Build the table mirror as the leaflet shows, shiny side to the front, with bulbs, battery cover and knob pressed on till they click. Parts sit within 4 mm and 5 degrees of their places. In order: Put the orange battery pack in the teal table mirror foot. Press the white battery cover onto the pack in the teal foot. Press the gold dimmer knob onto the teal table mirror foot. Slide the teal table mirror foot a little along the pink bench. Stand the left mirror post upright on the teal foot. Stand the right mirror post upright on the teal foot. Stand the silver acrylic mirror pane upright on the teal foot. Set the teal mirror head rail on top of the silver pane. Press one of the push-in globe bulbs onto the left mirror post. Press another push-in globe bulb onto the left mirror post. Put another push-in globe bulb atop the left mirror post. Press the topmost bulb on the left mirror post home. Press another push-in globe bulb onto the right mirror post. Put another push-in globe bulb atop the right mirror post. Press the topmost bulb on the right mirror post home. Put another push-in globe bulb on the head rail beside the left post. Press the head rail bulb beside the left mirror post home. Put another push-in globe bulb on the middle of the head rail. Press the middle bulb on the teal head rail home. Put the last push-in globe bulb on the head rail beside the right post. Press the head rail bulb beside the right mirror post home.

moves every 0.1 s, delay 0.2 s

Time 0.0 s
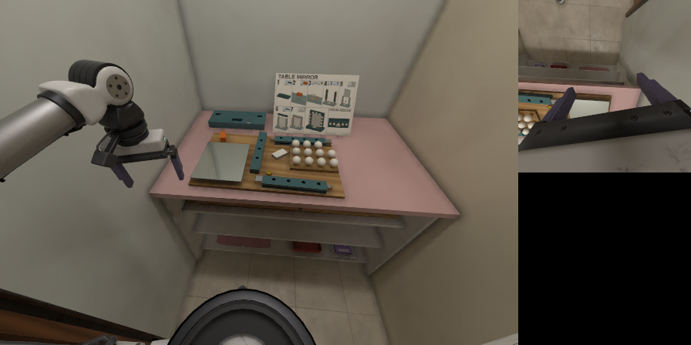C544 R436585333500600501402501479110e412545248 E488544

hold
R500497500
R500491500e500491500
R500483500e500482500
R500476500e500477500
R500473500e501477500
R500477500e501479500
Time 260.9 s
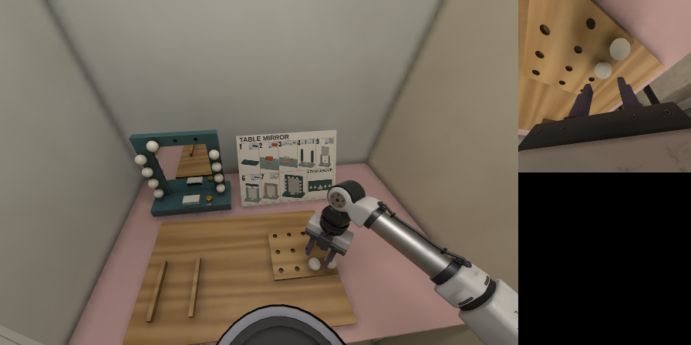C542 R542641315486597479582499442046e595584248 E515542

hold
R500509500499500501500
R501519499
R501522500499501501500
R500520500
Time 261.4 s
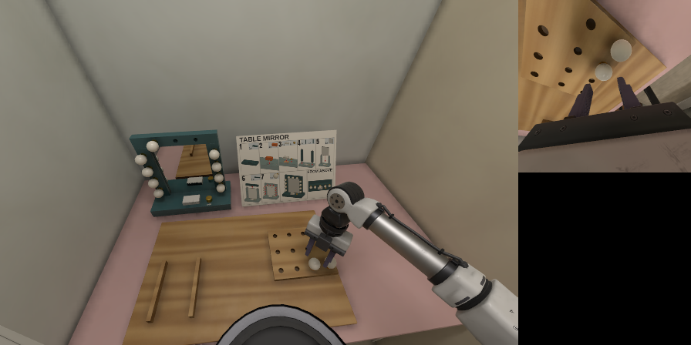C542 R542644315485597478582499442046e595585249 E515542

R500519500
R500517500
R500511500
R500505500
hold
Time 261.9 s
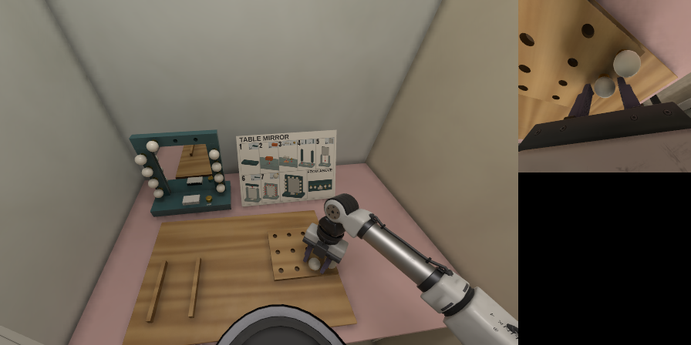C542 R542654315485596478581500441046e595591248 E515542

hold
R500500500500500500460
R500500500500500500460
R500500500500500500460
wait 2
R500500500500500500465
hold
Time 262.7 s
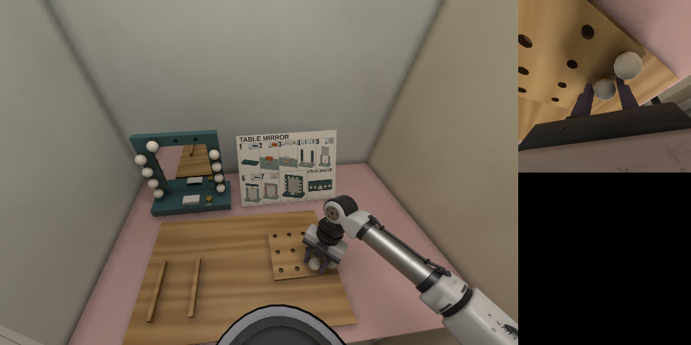C542 R542655315485596478581500441035e594592248 E515542

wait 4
R500488500
R498476501501499500500e502486501
R485474510505497499500e502487511
R471480521509494499500e500494525
R462487531513493499500e497501535
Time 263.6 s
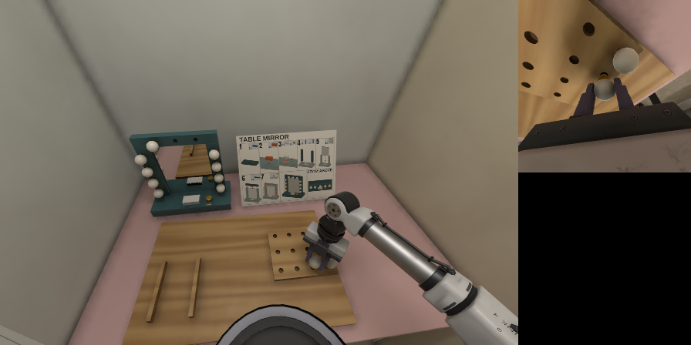C542 R542650315485597479581500442034e595589248 E515542

R459492537515493498500e495503541
R458494540516493498500e493503544
R458495540516493498500e490503545
R457495539516494498500e487503545
R456493539516495498500e484502546
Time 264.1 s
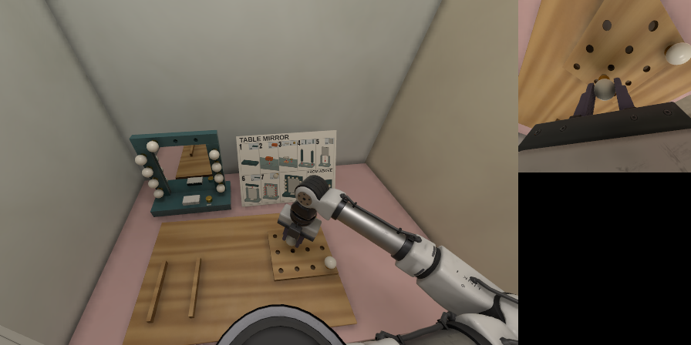C542 R525643329489599497587508452034e593588268 E515542

R455491537516495498500e483499545
R454490535517495498500
R453488532517495499500
R452485529517495499500
R451481525517496499500
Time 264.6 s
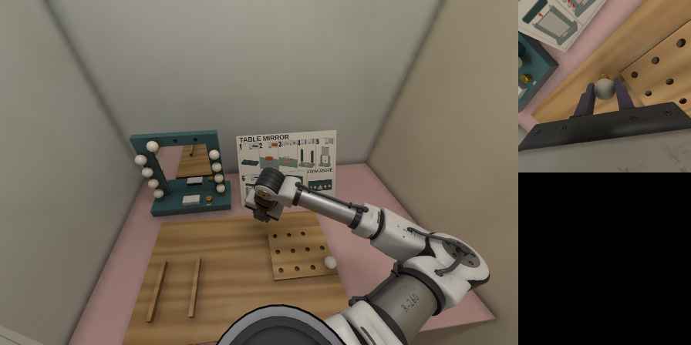C542 R501639349492597525592516466034e583588293 E515542

R451478522518497500500
R451475519519497501500
R451472516519497502500
R453469513519498503500
R455468512519498504500
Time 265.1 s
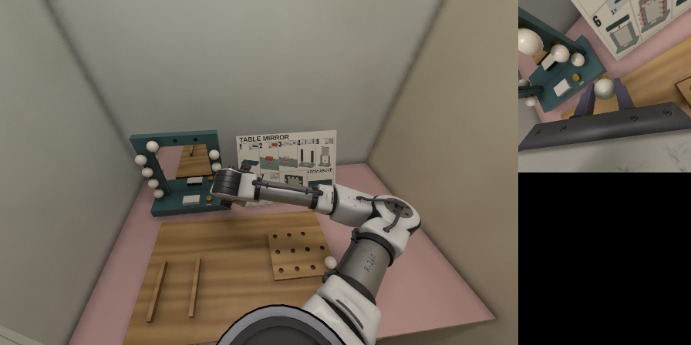C542 R472628364489582556595525481034e567586314 E515542

R457466510519498505500
R459464509519499506500
R462463510518499507500
R464463512518499507500
R467463514517499507500
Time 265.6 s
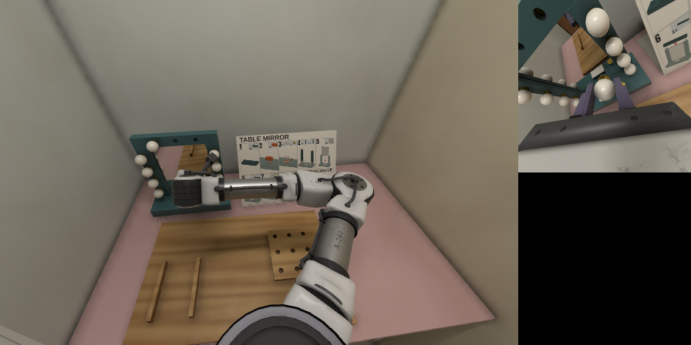C542 R448610370482557580593537495034e549582328 E515542

R470465515516499507500
R477472515514500505500e481491508
R483480514510500504500
R491488509506500502500
R497496505
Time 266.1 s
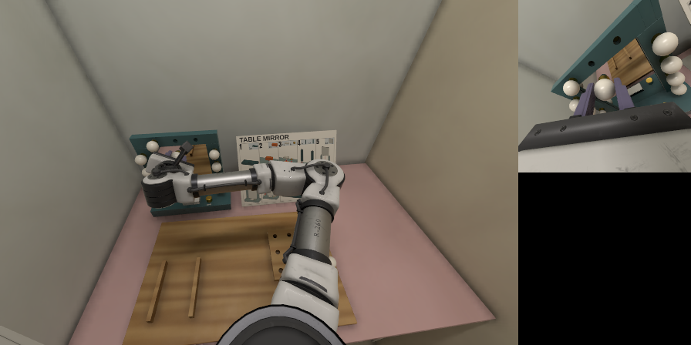C542 R431592377475528593587548508034e535578334 E515542

hold
hold
R500500500
hold
hold
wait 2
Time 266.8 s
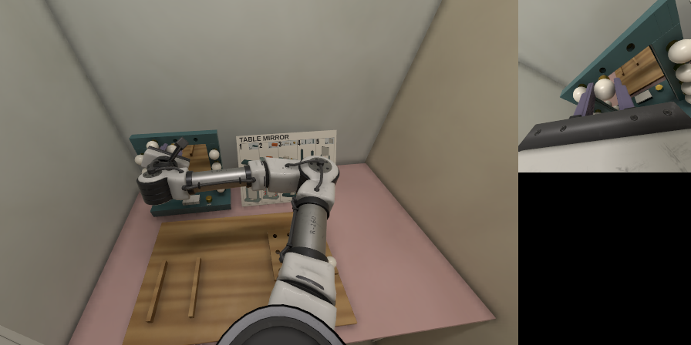C542 R429589380475523594587549511034e533577335 E515542

R499500505500500501500
R498500511
R498500513
R498500512
R498500512
R499500511
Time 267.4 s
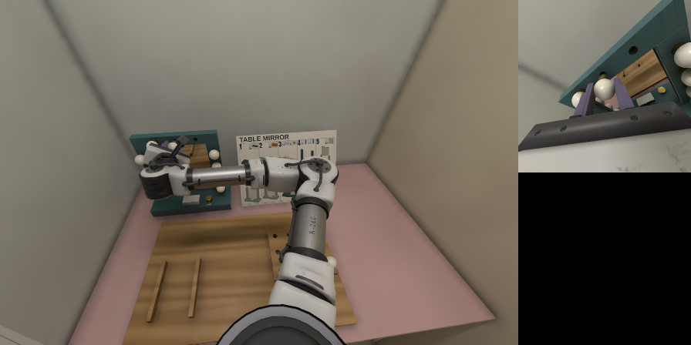C542 R428589384475523594586550511034e533577335 E515542

R500500507
R500500504
R500500502
hold
hold
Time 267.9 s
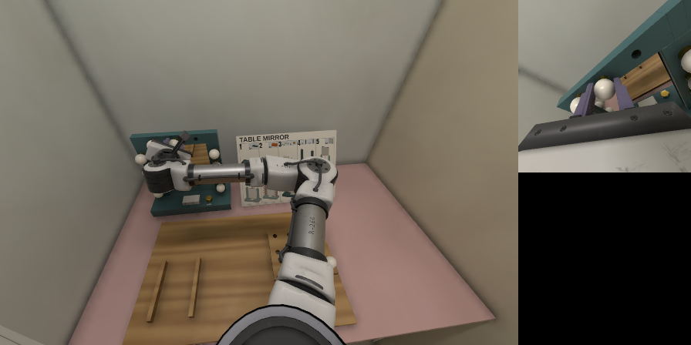C542 R427589388475523594586550511034e533577335 E515542

hold
R500500503
R499500505
R500500500
R501500495501499500516
hold
R500500499500500500500
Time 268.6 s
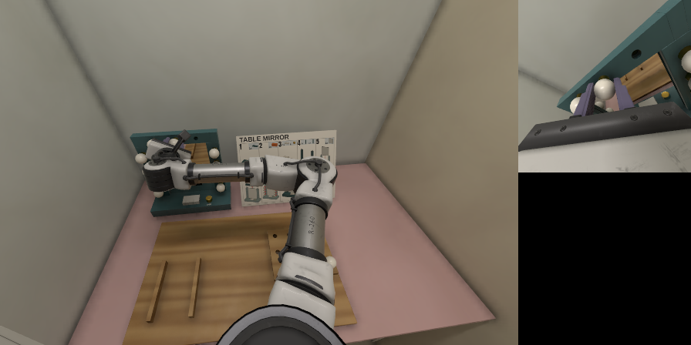C542 R427589389475523594586550511034e532577335 E515542

hold
hold
hold
hold
hold
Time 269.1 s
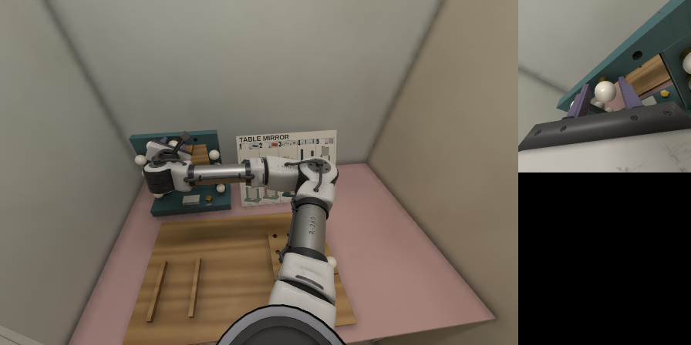C542 R427589388474523594586550512050e533577335 E515542

hold
R501500487
R503500473500500500536
R506498467497499502500
R508496469494499504500
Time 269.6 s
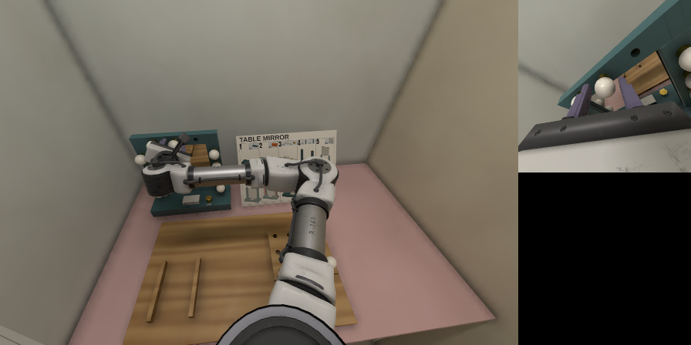C542 R428589384474523594586550512050e533577335 E515542

R509493482490498507500e513501495
R509490495486497508500
R509489504484497509500
R508489508483497508500
R507491510483498508500
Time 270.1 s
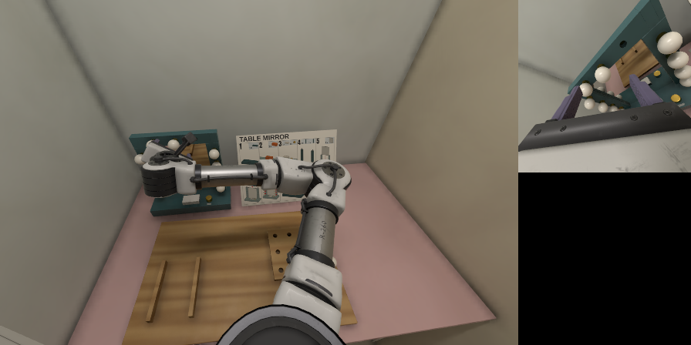C542 R432585374469533589581558506086e539578333 E515542

R506492509483498508500
R505493509483499507500
R503494509483500507500
R502495508483501507500
R502496507483502507500
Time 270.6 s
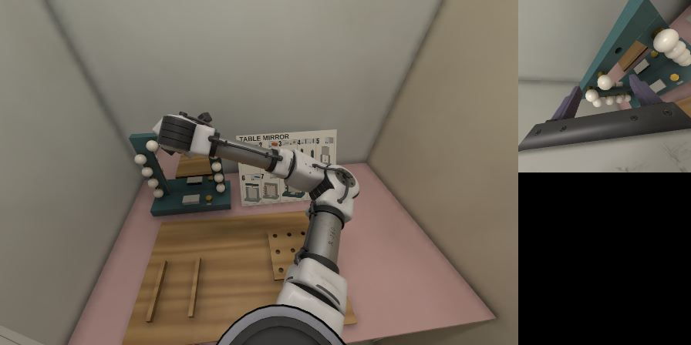C542 R435580379459556572571569486086e543580331 E515542

R501496505483502506500
R500497504483503506500
R500498504483504506500e493496503
R500498504483505505500
R501498504483505505500
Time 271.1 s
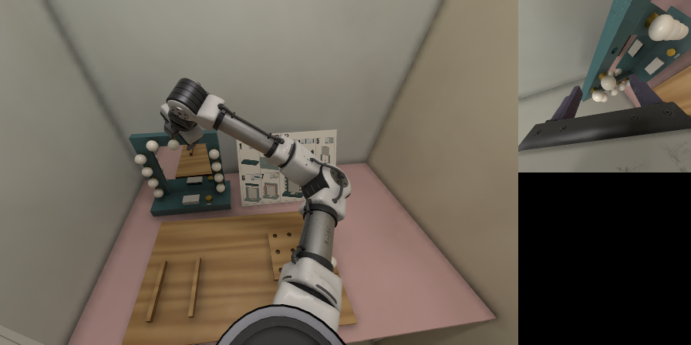C542 R436578382455570555563569463086e539581332 E515542

R501499503484506505500
R501499503484506505500
R501499503484507505500
R500499503483507505500
R501499503483507504500
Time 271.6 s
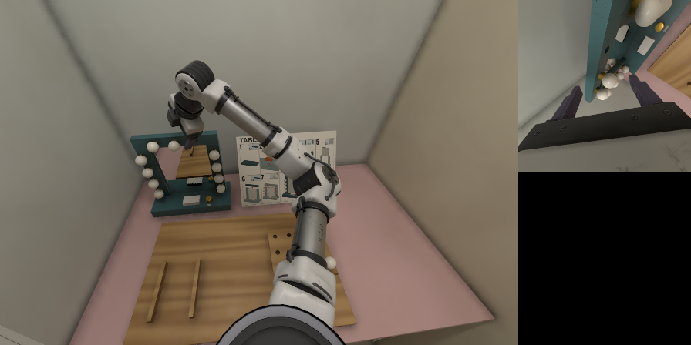C542 R436579384452581534550557434086e534580334 E515542

R501498503484508504500
R501498503484508504500
R501499504484508503500
R500499504484508503500
R500499505484508503500
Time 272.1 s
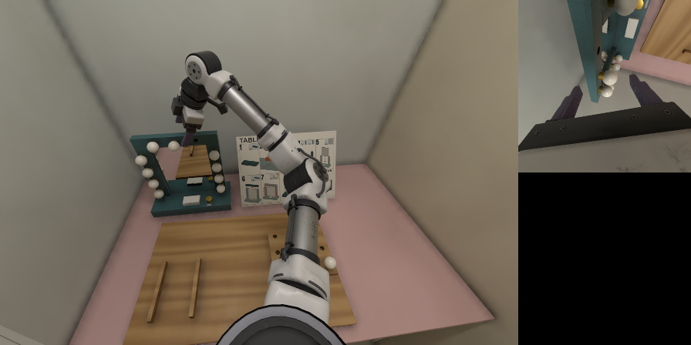C542 R437578386450585515535536413086e529580336 E515542

R499499505485508504500e493496502
R499499505485508504500
R498499505486508503500
R496500504489506502500
R496502503492504502500
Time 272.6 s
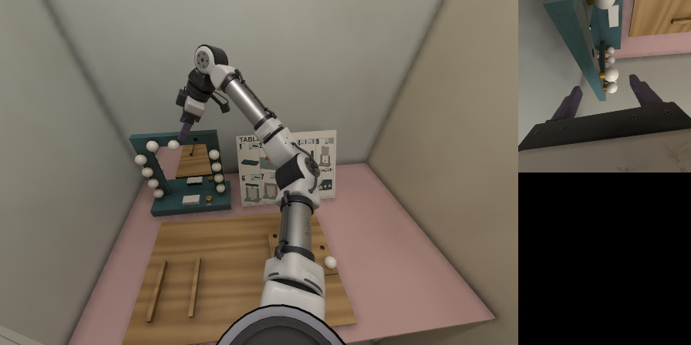C542 R437577389446584498519510402086e523577337 E515542

R497502502495503501500
R498502501
hold
hold
hold
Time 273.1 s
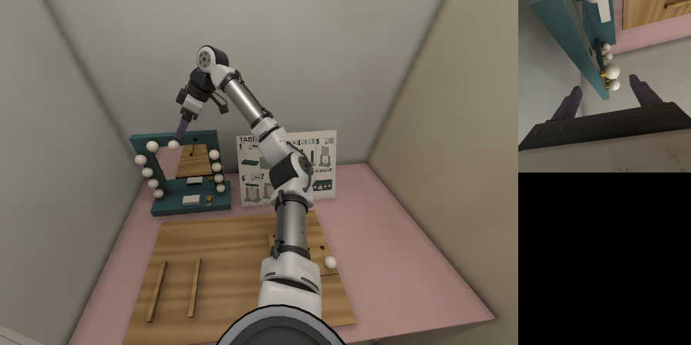C542 R435577390444582492513500401086e520577338 E515542

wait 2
R496507500
R492513500
R488519500
R485522499
R484523498
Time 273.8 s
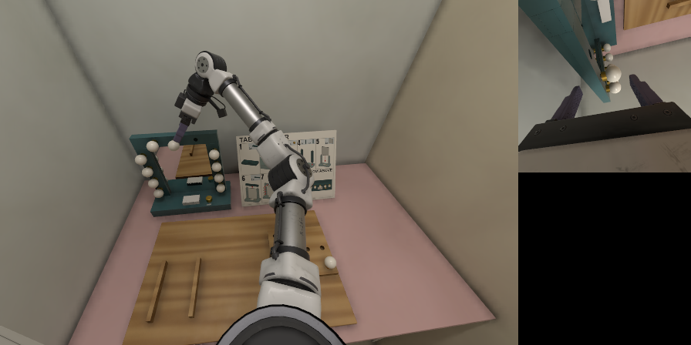C542 R433581390444582493513500401086e519579338 E515542

R486520498
R491513499
R496506499500500500470
R499502500
R499501500
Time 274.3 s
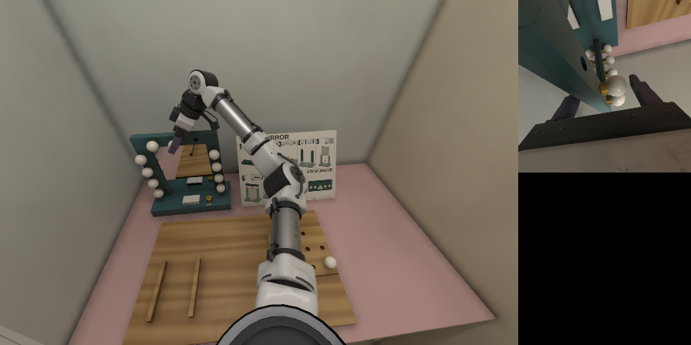C542 R426591389444582492513500401086e516585338 E515542

hold
hold
hold
hold
hold
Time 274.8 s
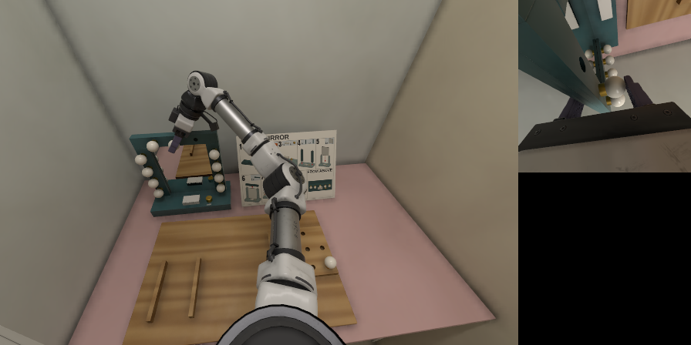C542 R426591389444582492513500401068e516585338 E515542

hold
hold
hold
R500500500500500500518
hold
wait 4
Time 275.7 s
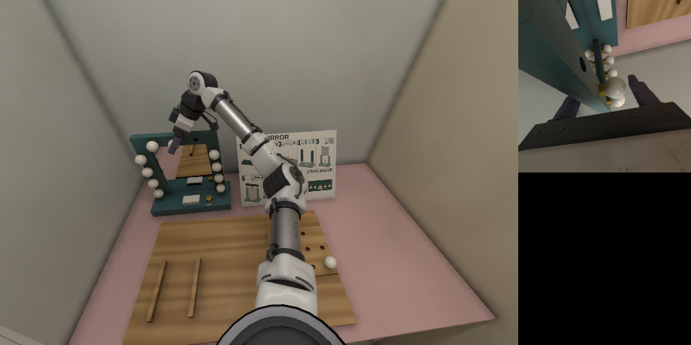C542 R426591389444582492514500401086e516585338 E515542

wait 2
R508489501e506490500
R516477502
R523468502
R525466502501500500460
R531469500506499499500
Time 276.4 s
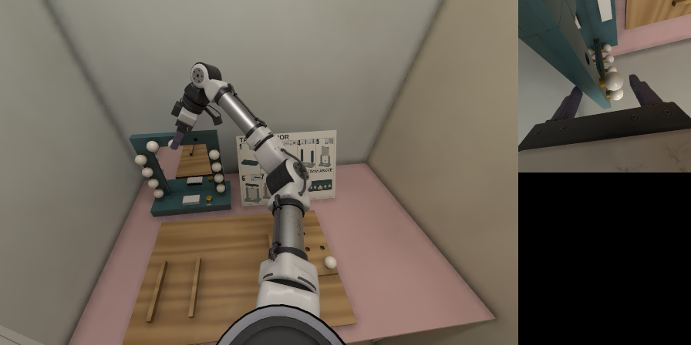C542 R430585389444582492513500401086e518582338 E515542

R537476495513498498500
R541488488516497496500e542503489
R542500482516496494500
R543513477514496492500
R543521474511496491500e543516480
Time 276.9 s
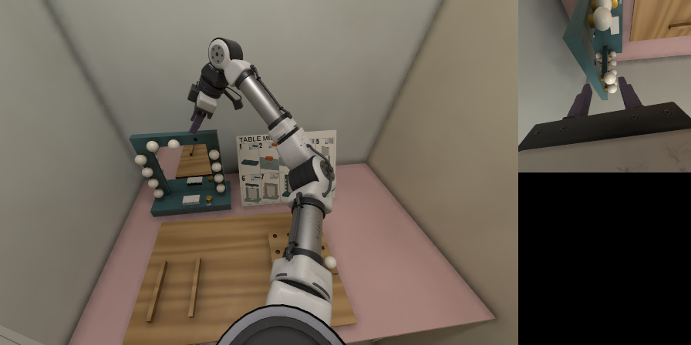C542 R449573387447585507517518403046e531577335 E515542

R542527473507497490500e548505474
R541530473504498489500e544503473
R541531474502499489500e540501472
R541532475500500490500e539500469
R542532475499501491500e535502468
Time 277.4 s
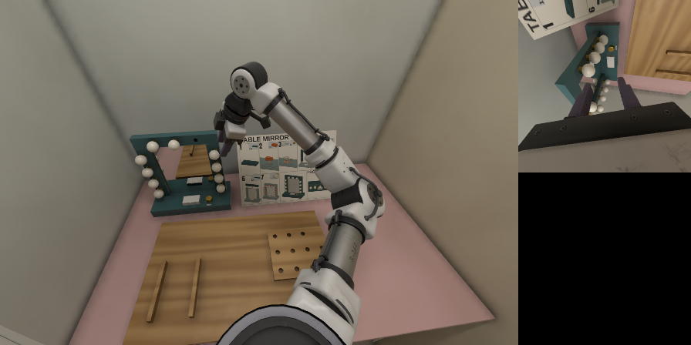C542 R470584374460590519526530408046e556583323 E515542

R542531474498502491500e536498464
R542531474497503492500e533499463
R542530474497503493500e526507465
R541528474496504494500e525511463
R541528473496505494500e526499458
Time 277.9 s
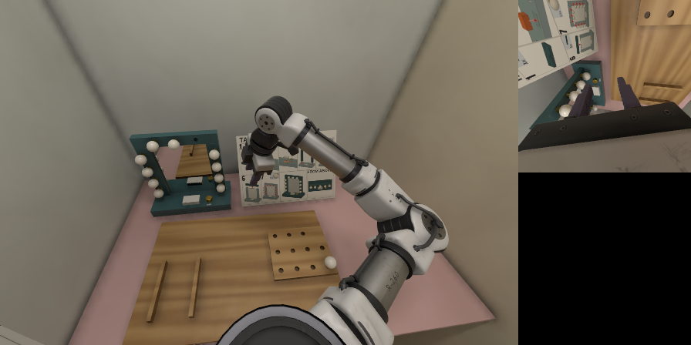C542 R495602359477596518527524407046e576583305 E515542

R541528472496505495500e524498455
R541526471495505496500e520506455
R541526470494506498500e516513453
R540526470494507499500e514516450
R540525470495508500500e510518448
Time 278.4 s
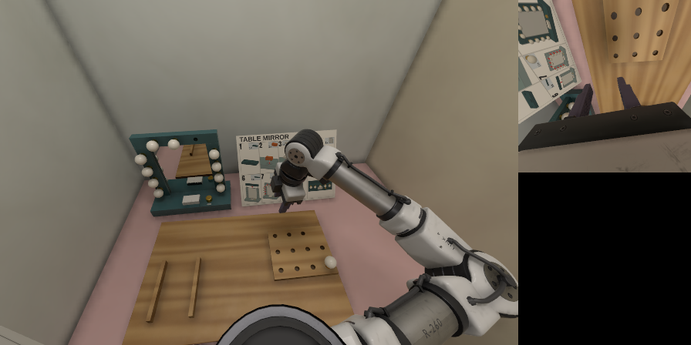C542 R517617344487598513521515403046e589586282 E515542

R540525469494508501500e506519448
R539525469494509503500e502518446
R539525470494509504500e501506444
R538525472495509506500e499497444
R536523475496509507500
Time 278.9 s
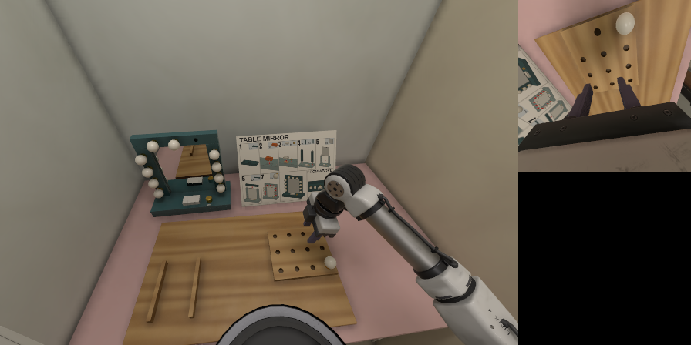C542 R537630329485599506507507400046e593597254 E515542

R529520481497508506500
R520516487498506505500
R511510494
R505504498499501501500
hold
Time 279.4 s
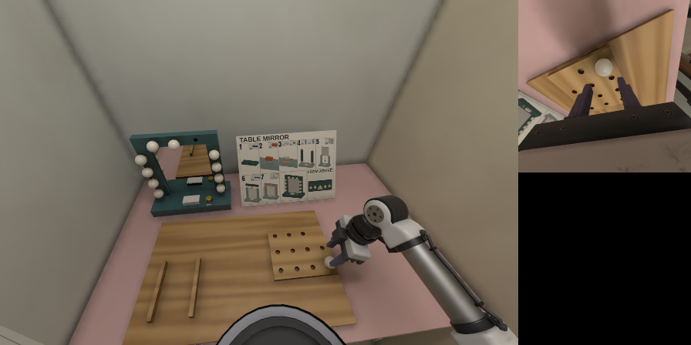C542 R554642317474597502491500400046e591600230 E515542

R500500500
hold
hold
hold
R500508499500500499500
R501515499501500498500
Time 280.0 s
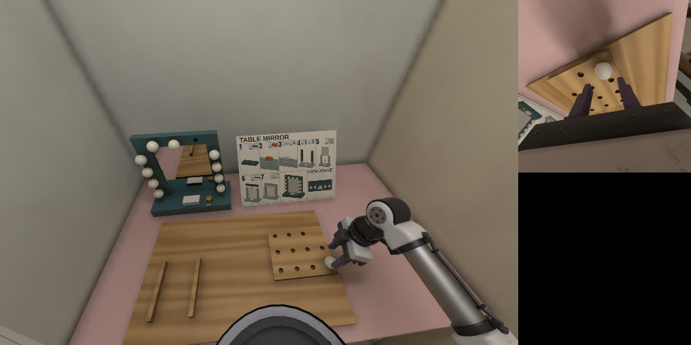C542 R555642317474596501491499400046e590601230 E515542

R501519499
R500519500
R500519500e498505498
R500517500
R501511500
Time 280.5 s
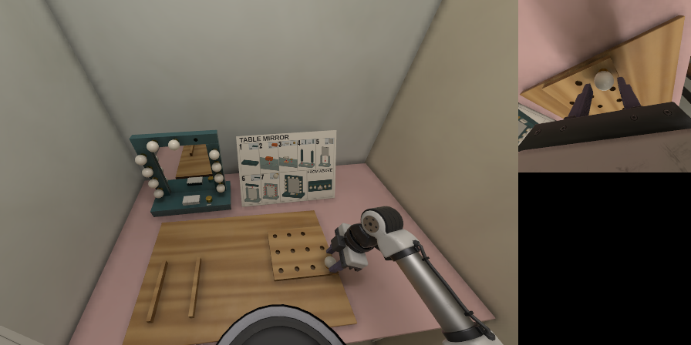C542 R555651317475597502491500400046e589605228 E515542

R500505500
R500502500
hold
hold
R500500500500501500460
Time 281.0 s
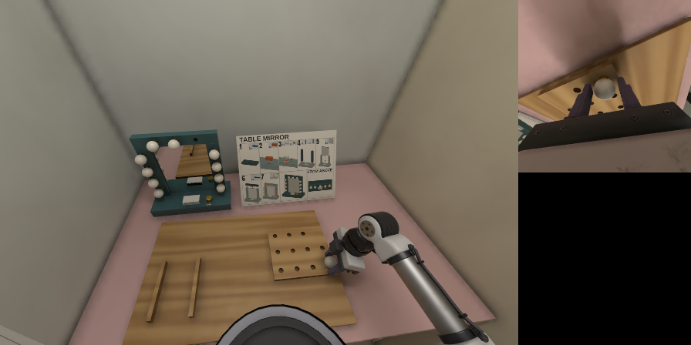C542 R555655317475597502491500400046e588606227 E515542

R500500500500501500460
R500500500500500500460
hold
R500500500500500500464
hold
hold
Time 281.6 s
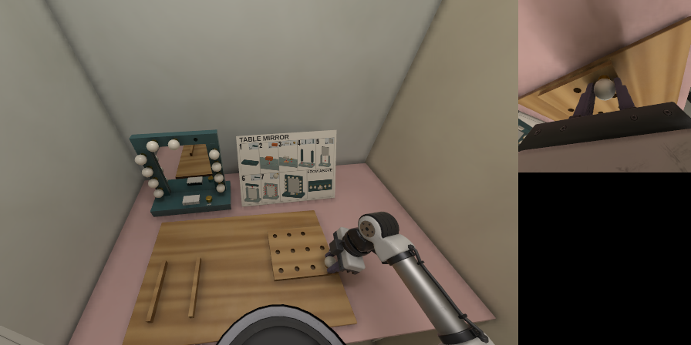C542 R555655317475597502490500400034e588606227 E515542

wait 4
R500488500
R499476502500499500500
R493472515503497500500
R486474531507494499500
R481478542511492498500
R478480547513492498500e505498537
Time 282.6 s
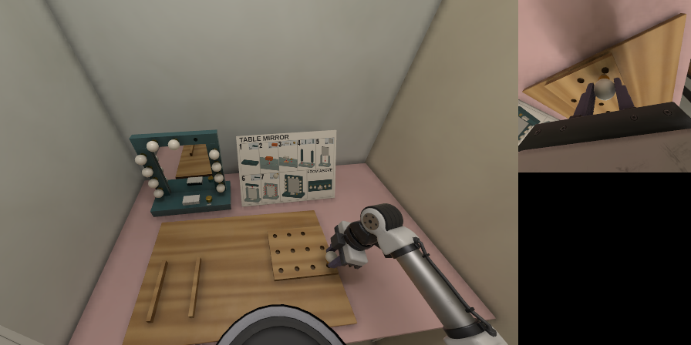C542 R554648318475597503491501400034e590603231 E515542

R476480548515492498500e503497537
R474479546516491498500e501498535
R471478544516491498500e500498534
R469476543516491498500
R468474540517491497500
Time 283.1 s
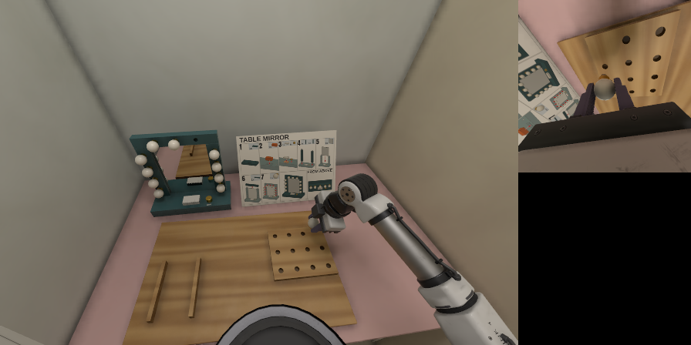C542 R541635343477595523508525404034e592601251 E515542

R466473537517492497500
R463472534517492498500
R462470531517492498500
R460469527517492498500e494493529
R459469523518492497500
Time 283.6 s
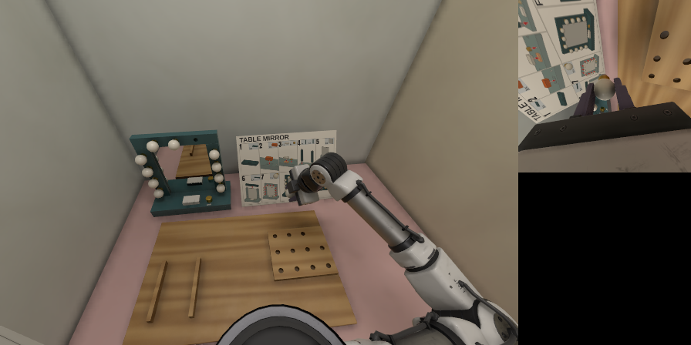C542 R523621364475585546525551418034e590600269 E515542

R458469519518492497500
R456469516518493498500
R455469513518493499500
R454470509518493499500
R453471506518494499500
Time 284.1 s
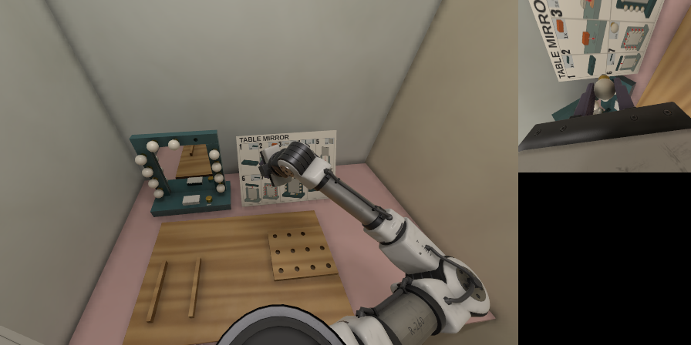C542 R501605376471568567538573443034e585596286 E515542

R451472503518495499500
R450475501518495499500
R450478499518495499500
R451483499518497499500
R453490499517498499500
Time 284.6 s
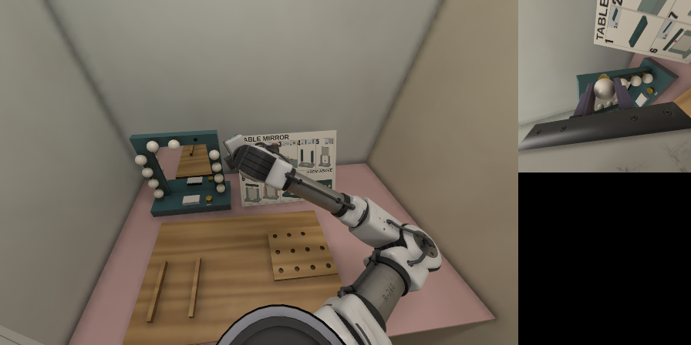C542 R474589379463544582544586474034e576596302 E515542

R456499501516500498500
R462506504514501497500
R471511507511502496500
R481513509508503496500e481504513
R490509507e490502507
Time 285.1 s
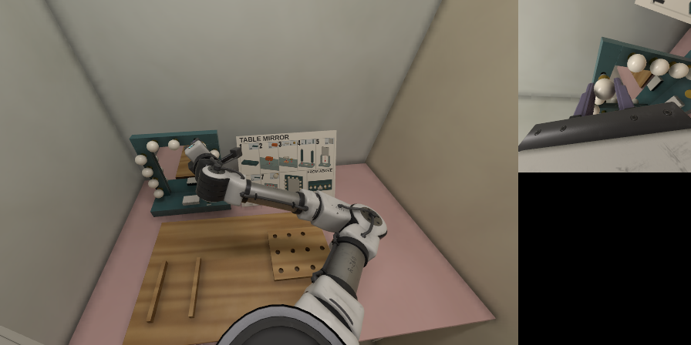C542 R450586379462519591548588502034e559600318 E515542

R497504504501501499500
hold
hold
hold
hold
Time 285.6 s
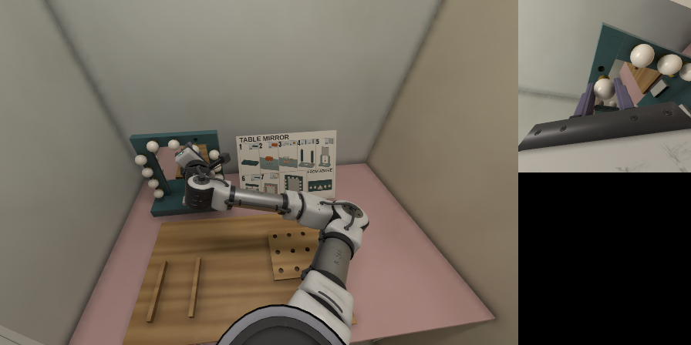C542 R445590381465513593551586507034e553602321 E515542

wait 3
R499498507500500501500
R498497513
R498498514500500501500
R499499512
R498499511
R498500511
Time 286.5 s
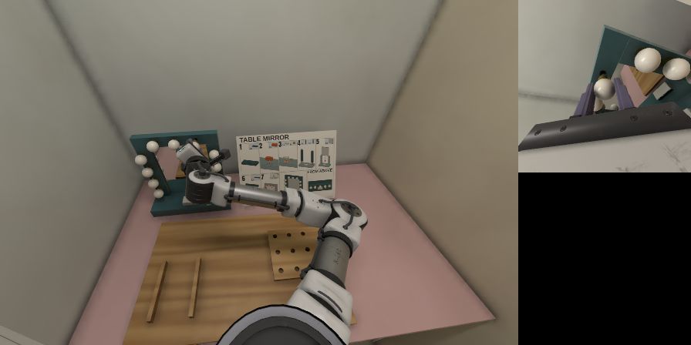C542 R444589386465513593550586507034e552601322 E515542

R499500507
R500500504
hold
hold
hold
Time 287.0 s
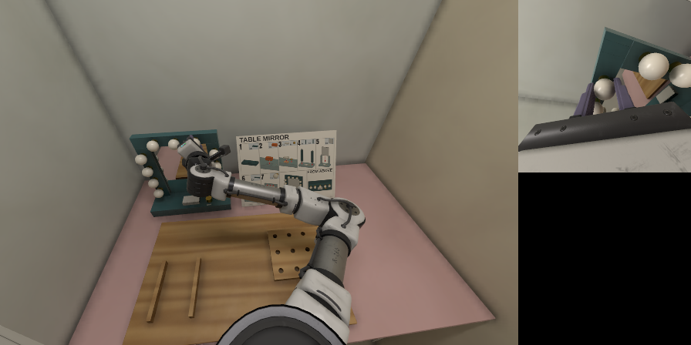C542 R443589390465513593550586507034e551601323 E515542

R500500503
R499500505
R500500500
R501500495500500500516
hold
R500500498
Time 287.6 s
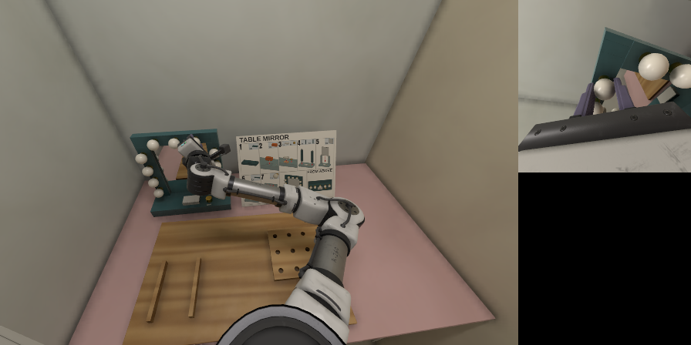C542 R443589391465513593550586507034e551601323 E515542

hold
hold
hold
hold
hold
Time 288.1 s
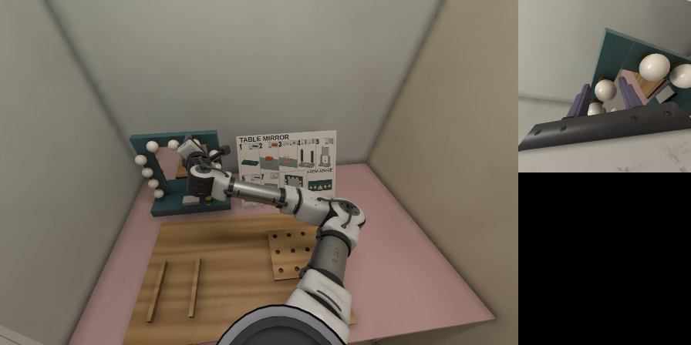C542 R444589390465513593550586507050e551601323 E515542

R502500487
R503500473499500500536
R504499467497498502500
R505497471493497504500
R505495482489495506500
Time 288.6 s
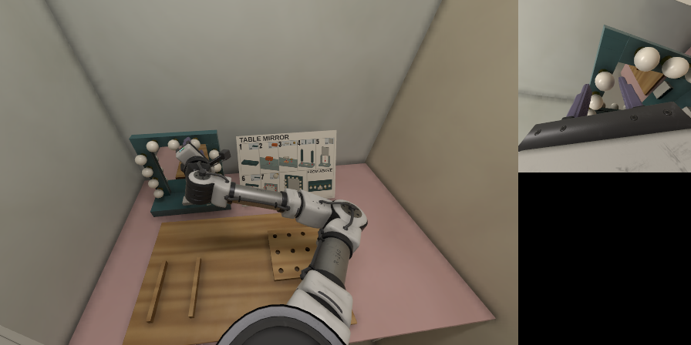C542 R444589382465514592550587506050e552602322 E515542

R504494493485494507500e511491495
R505494500483493507500
R505493502483493507500
R505493502483494506500
R504493501483494505500
